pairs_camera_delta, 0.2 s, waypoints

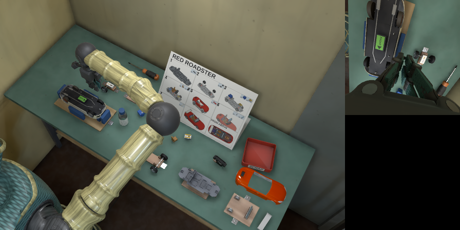R -354 -136 1762, -2 50 87, 53 -73 43, 7. Camera 2355, 1 -50 -87

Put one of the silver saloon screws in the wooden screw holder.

position x=+64 y=+1 z=+4 rotation rx=-0.1 ry=+0.3 rz=-0.1 grip=+1
